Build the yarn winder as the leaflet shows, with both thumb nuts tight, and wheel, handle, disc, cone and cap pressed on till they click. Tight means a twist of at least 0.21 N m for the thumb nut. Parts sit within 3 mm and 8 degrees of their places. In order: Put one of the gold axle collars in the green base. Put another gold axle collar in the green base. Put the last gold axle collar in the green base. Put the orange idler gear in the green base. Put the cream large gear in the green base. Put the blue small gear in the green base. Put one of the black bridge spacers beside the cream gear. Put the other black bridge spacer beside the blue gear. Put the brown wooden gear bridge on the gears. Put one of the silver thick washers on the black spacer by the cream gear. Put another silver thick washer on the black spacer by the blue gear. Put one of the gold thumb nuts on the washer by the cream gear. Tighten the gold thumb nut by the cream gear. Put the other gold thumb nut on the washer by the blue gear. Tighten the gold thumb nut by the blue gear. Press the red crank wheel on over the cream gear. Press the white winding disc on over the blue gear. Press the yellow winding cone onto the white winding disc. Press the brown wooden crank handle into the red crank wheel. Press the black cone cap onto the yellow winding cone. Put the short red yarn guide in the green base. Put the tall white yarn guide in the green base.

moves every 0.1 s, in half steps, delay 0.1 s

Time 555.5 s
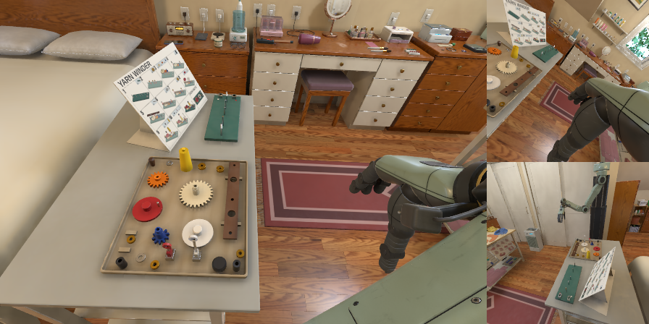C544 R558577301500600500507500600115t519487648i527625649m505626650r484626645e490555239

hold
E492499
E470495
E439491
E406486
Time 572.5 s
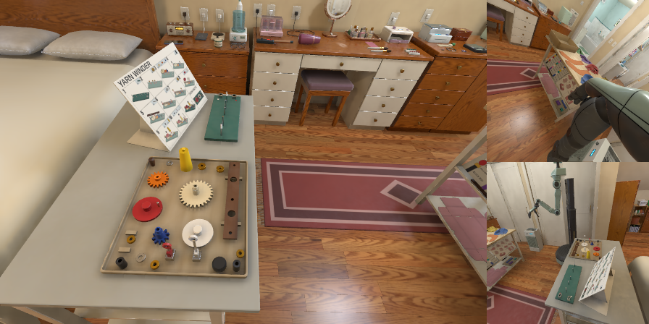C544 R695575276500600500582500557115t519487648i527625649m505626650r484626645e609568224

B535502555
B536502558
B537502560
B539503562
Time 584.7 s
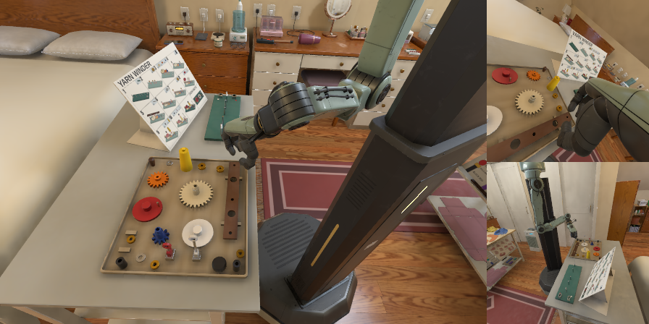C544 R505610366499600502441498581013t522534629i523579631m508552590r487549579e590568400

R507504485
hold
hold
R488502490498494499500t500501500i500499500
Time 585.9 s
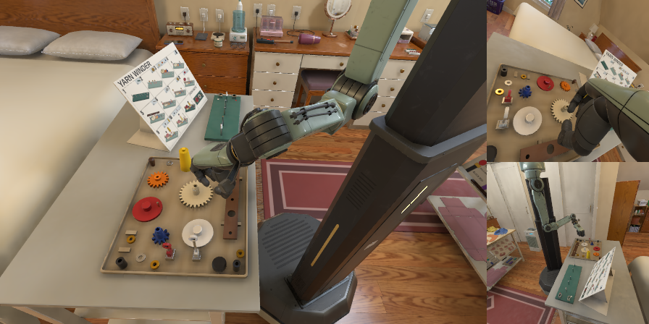C544 R487616344501600501419500559009t522536628i524576630m508552589r487549579e576569387

R425516430499468502500
R425516430497468503500
R425516433497468503500
R429516436499468502500
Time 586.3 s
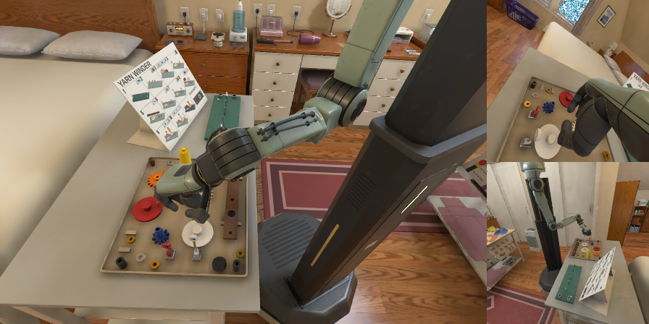C544 R470620328501600501407500538009t522536629i524576631m508552589r486549580e564567377

R433516440499470502500
R445512450497476503500
R458508463497482503500
R478504479497490500500
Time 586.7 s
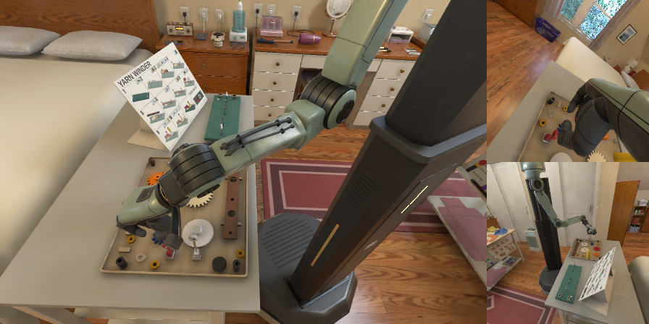C544 R455623315500600501401500517009t522536629i524576631m508552589r486549580e552563368

hold
R500500500499500502500
hold
hold
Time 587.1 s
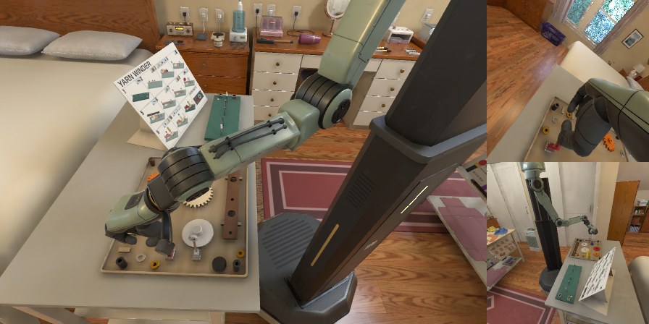C544 R452624313500600500401500512009t522536629i524576631m508552589r486549580e550562367

R500510500e502510501
R502526501e502526501
R502540501e502538501
R500548500e500540500
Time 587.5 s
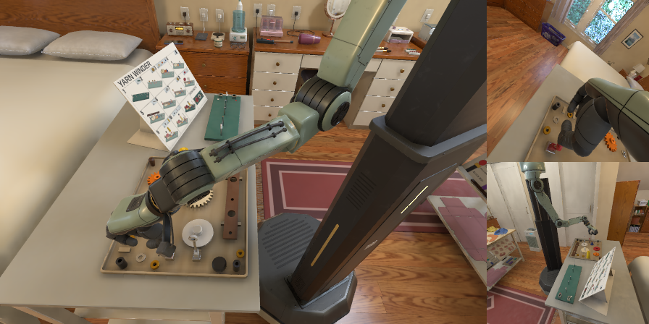C544 R452627313500600500401500512009t522536629i524576631m508552589r486549580e550564367

R500548500e498540499
R500542500e500540500
R500538500e500540500
R500532500e500540500
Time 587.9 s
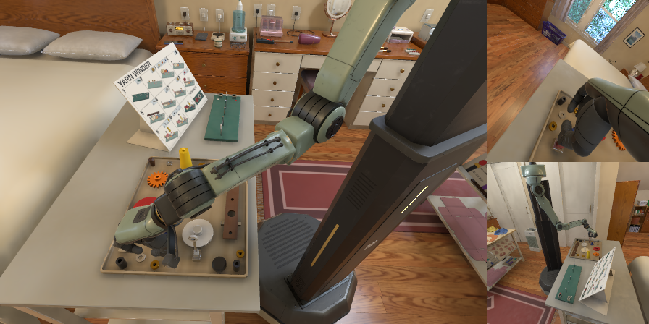C544 R452637313500600500401500512009t522536629i524576631m508552589r486549580e550573367

R500518500e502534501
hold
hold
hold
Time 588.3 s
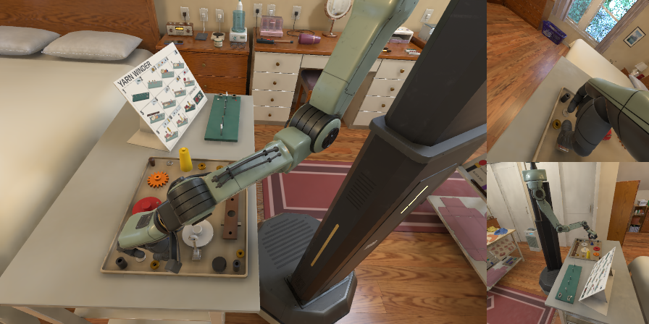C544 R452642313500600500401500512009t522536629i524576631m508552589r486549580e550580367

hold
hold
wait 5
R503516500
R504534501
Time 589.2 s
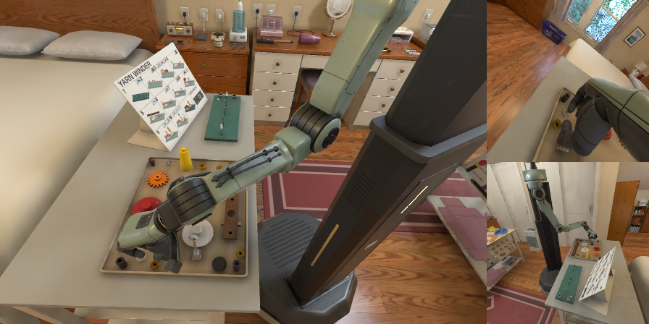C544 R452642313500600500401500512009t522536629i524576631m508552589r486549580e550580367

R503546500
R501548498
R500538500
R500526500
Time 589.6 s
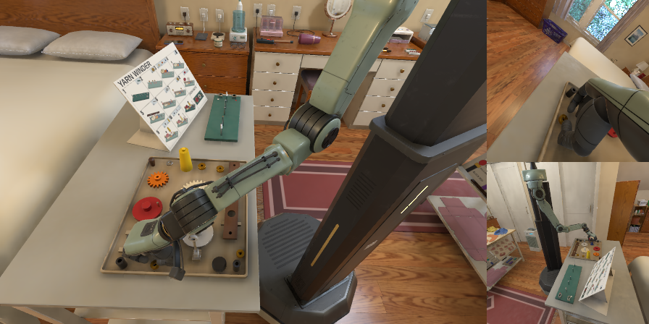C544 R453651313500600500401500512009t522536629i524576631m508552589r486549580e549579366

R500512500
hold
hold
hold
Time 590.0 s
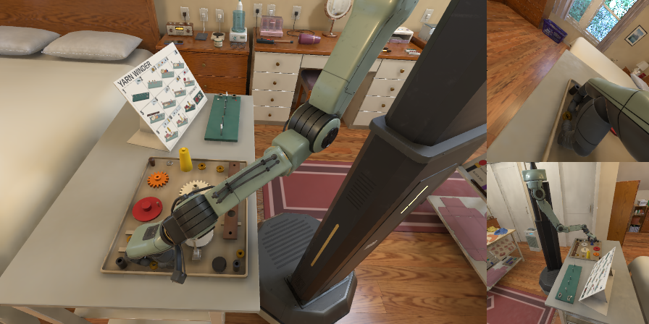C544 R452654312499600500401499512009t522536629i524576630m508552589r486549580e549579366

R502500501i499501501
R502494501t500502500i500499501
Rt500505500i500495500
R500496500
Rt499500500i500498500
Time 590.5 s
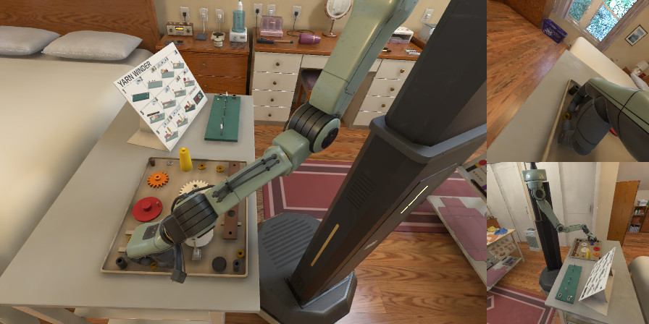C544 R453653313500600500401500512007t522538629i524575631m508552589r486549580e549579366

Rt500500499i500498499r500500499
Rt501501498i501497498m500500497r500500497
Rm500500496r500500496
Rt501503499i501497499
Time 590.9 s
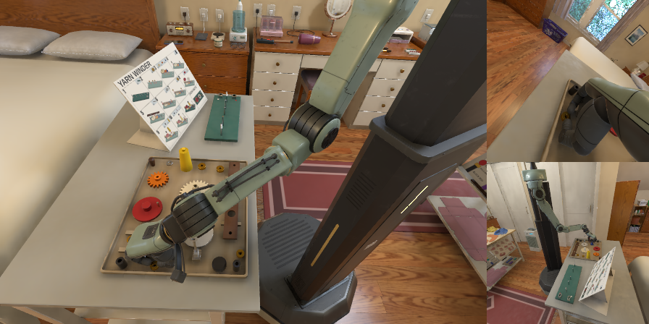C544 R453653313500600500401500512005t522538628i524573630m508552589r486549579e549579366

R500498500t500504499i500497499m500500496r500500497
R500492500t500505499i500496499m500500496r500500497
R500484500t500505498i501495498m500500496r500500497
R500482500m500500496r500501497
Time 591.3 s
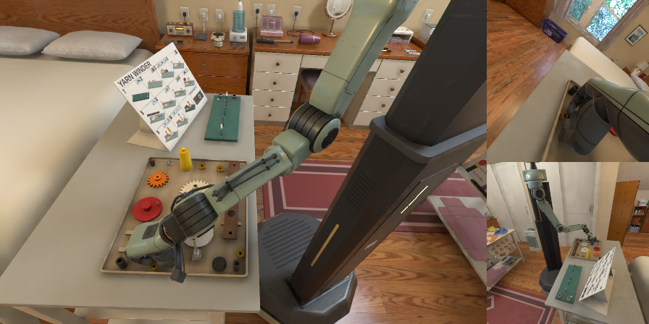C544 R453652313500600500401500512004t522539628i524572630m508552583r487549574e549579366

R500482500t500503499i500497499m500500496r500501497
R500480500t500502499m500501498
R502480501r500501499
R502488501m500500501
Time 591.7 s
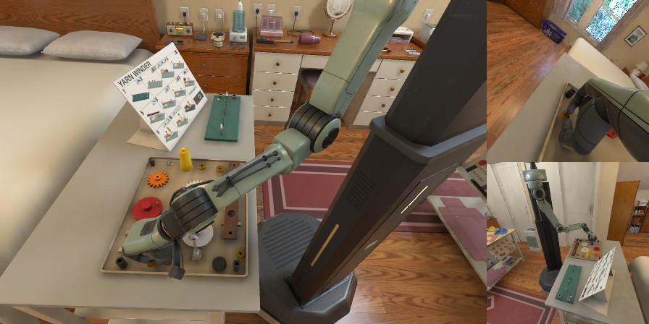C544 R453648312500600500401500512004t522539628i524572631m508553579r487550571e550580367

R500496500r500500501
hold
hold
R500482500
R500462500
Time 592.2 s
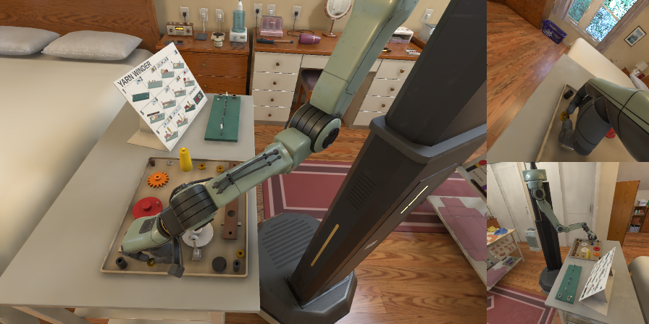C544 R453646313500600500401500512004t522539628i524572630m508553580r487550571e550580367

R502450507
R504444517
R509446536500502500500t500503499m500500501
R514452556500504500500
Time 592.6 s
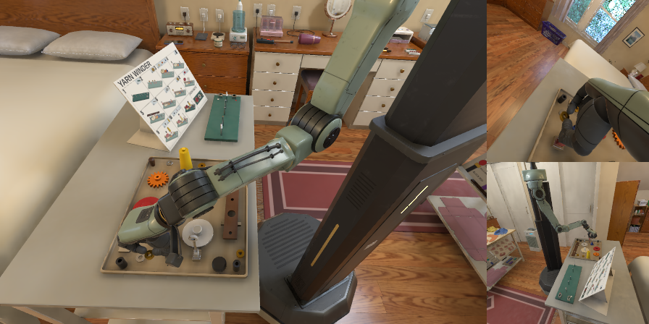C544 R453636314500600500401500512004t522539628i524572630m508553580r487550571e551580368

R519460578501506498500t501504498i501497498m500501499r500501498
R522466593501506498500t501505498i501496498m500501497
R522474602501506498500i501495498r500501497
R524480603501508498500t501506498m500500497
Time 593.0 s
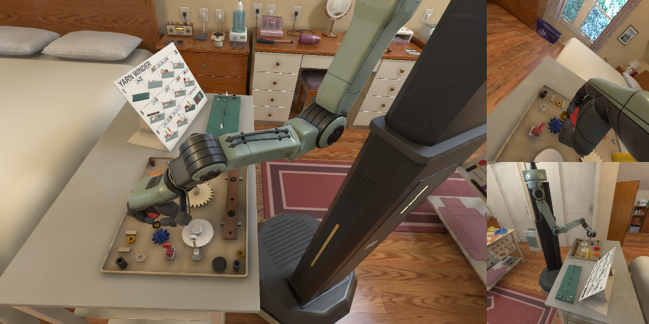C544 R457626330500600500401500516004t522539628i524572630m508554579r486551570e558584377

R524484603502508501500
R524486603502508501500i501494497r500501499
R524490603501508498500t500506497
R524492603501506498500
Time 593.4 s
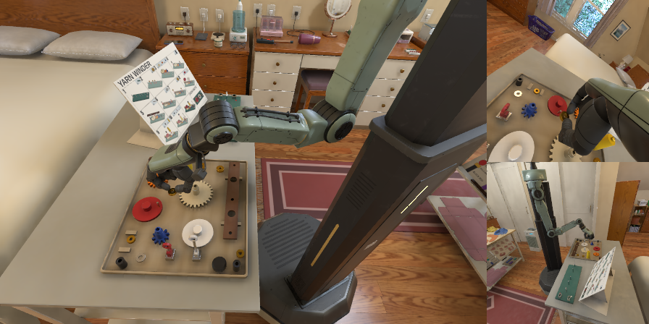C544 R462622353499600500402499521004t522539629i524572631m508554576r486551568e569586386

R524494606503506500500
R526496604503508500500
R524496603502508501500
R524498603502508501500
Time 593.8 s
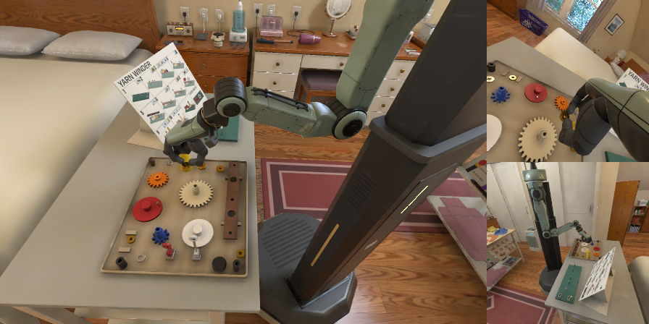C544 R468621376500600500404500526004t522539629i524572631m508554576r486552568e579587391

R524500603503508500500
R524500603503508500500
R524502603501508498500
R524506603501506498500
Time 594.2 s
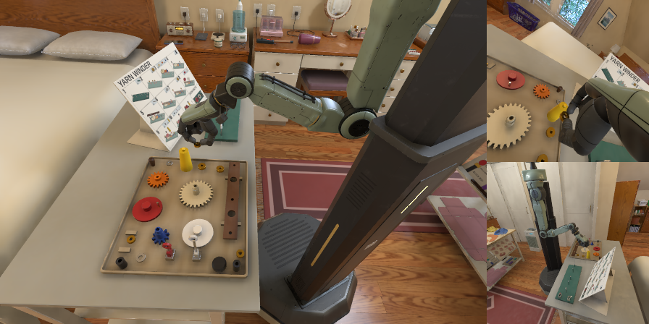C544 R473620399499600500405499532004t522539629i524572631m508554576r486552568e586587391

R523506604503506500500
R524506603502508501500
R524508603502508501500
R524510603503508500500
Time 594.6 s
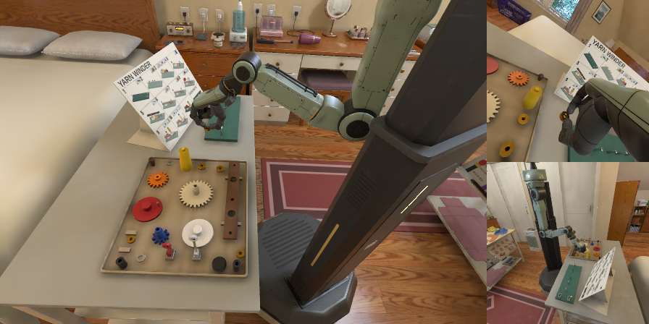C544 R479621422499600499407500536004t522539629i524572631m508554576r486552568e587587388

R522512602503508500500
R522516602503508500500
R524522600503506500500
R522524593503506500500
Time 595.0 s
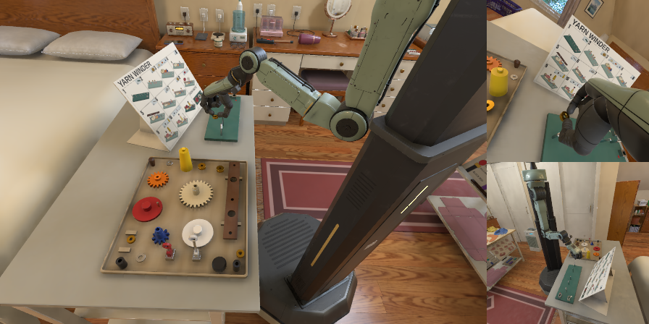C544 R484624444499600500409499541004t522539629i524572631m508554576r486552568e583587389

R519528581501506498500
R515532564501506498500
R509534539
R504530517
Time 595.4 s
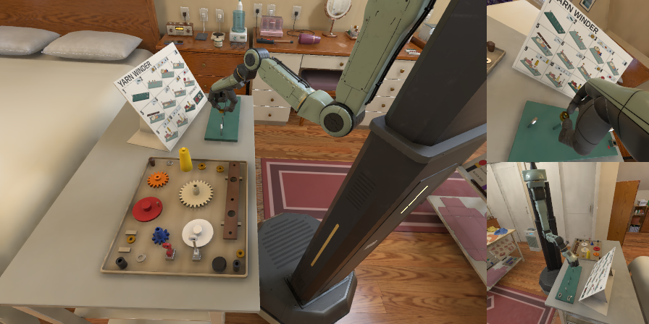C544 R488631462499600500411499545004t522539629i524572631m508554576r486552568e578587393

R500516503
R500504500t501505498i501495498
Rt501503499i501496499
Rt500503499i500497499m500500502r500499502
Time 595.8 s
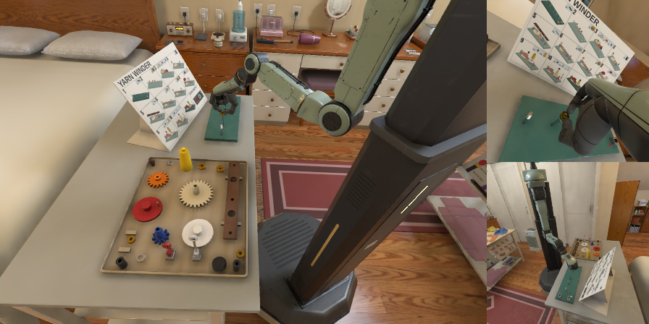C544 R489635465499600500411499545004t522539629i524572631m508554576r486552568e577587393

R498500499m500500503
R498504499m500500503r500498503
R501506498m500500503
R501506498
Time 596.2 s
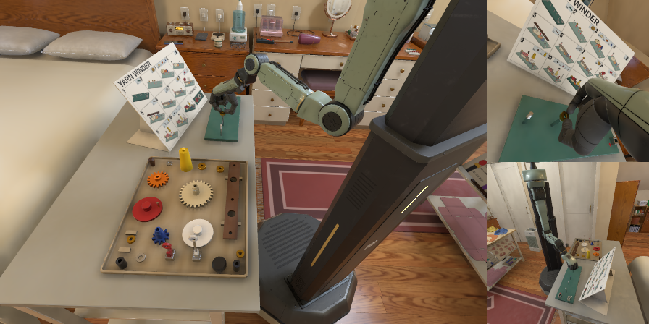C544 R489635465499600501411499546004t522539629i524572631m508553579r486551570e577587393

R500508500
R500508500
R500508500
R500510500
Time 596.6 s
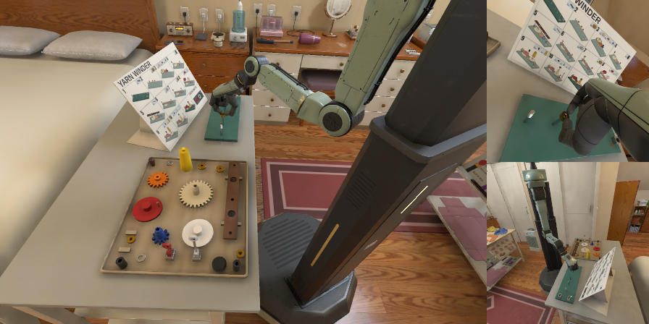C544 R489637465499600501411499546004t522539629i524572631m508553580r487550571e578587393

R500508500
R500506500i501497498r500500501
hold
Rm500500499r500501500
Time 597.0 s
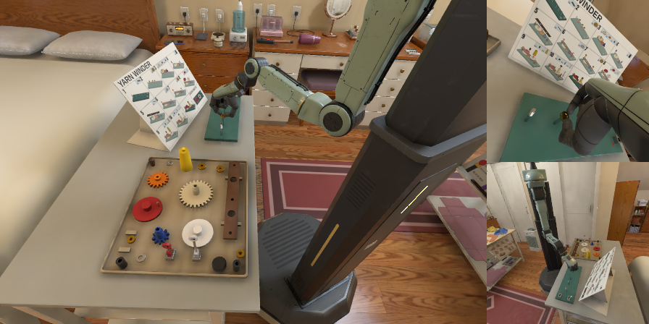C544 R489638465499600500411499545004t522539629i524571631m508553580r487550571e578587393

Rt501504498
R500502500r500500499
R500514500
R498528499
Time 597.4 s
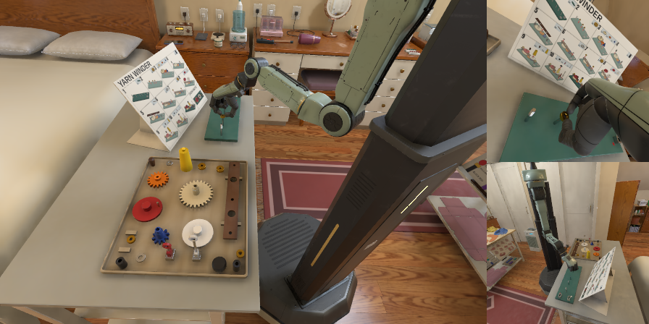C544 R489639465499600501411499545004t522539629i524571631m508553580r486551571e578587393

R498538499
R499540502
R500534500t501505498i500497499m500500499r500501499
R500524500t501506498i500496499m500500498
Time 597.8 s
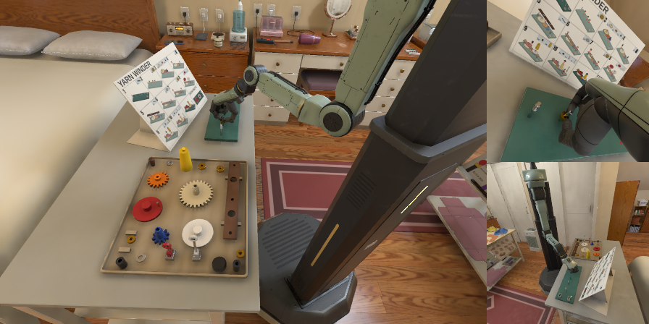C544 R489646465499600500411499545005t522539629i524571630m508553580r487550571e578587393

R500514500t501505498i500497499r500501498
Rt501504498i500498499r500500499
Rm500500501r500499501
hold
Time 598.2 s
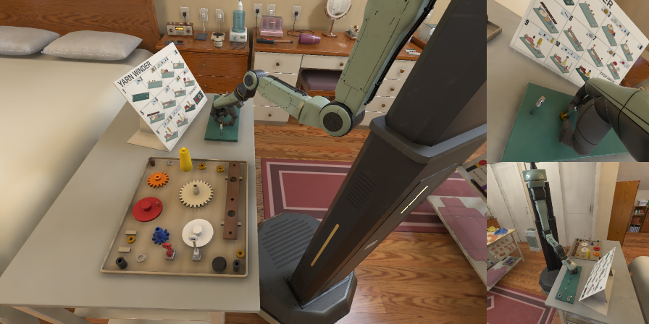C544 R489649465499600500411499545004t522539629i524571631m508553578r486551569e578587393

Rt500503499
Rt500501500i500499500r500501499
Rt500499500i500501500m500500499
hold
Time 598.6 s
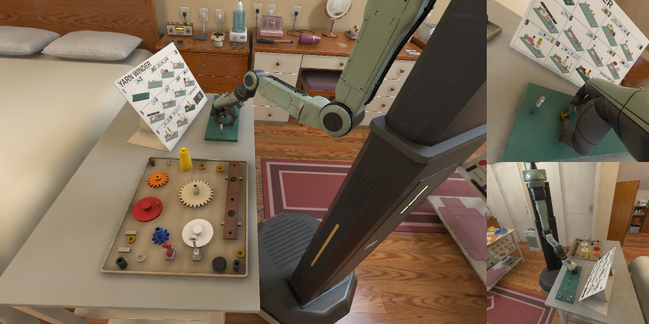C544 R489649465499600501411499545005t522539629i524571630m508553579r486550570e578587393

Rt500499500i500502500
Rt500498500i499504500m500499502r500499502
Rt500497500i499504500m500499506r500498505
Rt500498500m500500507r500499506
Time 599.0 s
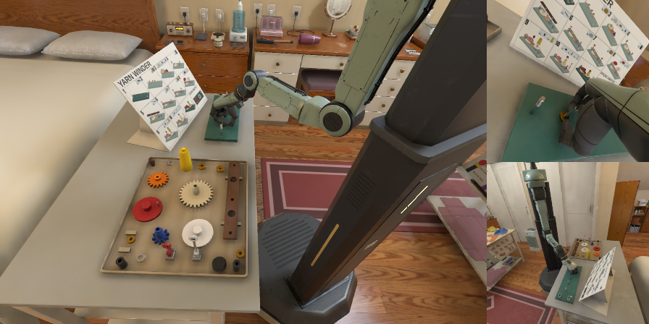C544 R489650465499600501411499545007t522538629i524573630m508553578r487551569e578587393

R500498500m500500507r500499506
R500482500i500501500m500500506r500499505
R500464497r500499504
R496450489
